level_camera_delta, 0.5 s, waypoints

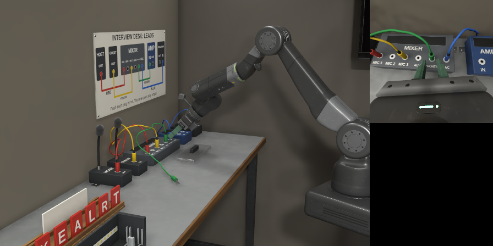R -51 466 1803, -69 71 16, 22 0 97, 27. Base. Camera 1342, 0 22 97, 100 0 0

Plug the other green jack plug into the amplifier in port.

R579456425473519456508 B500500500
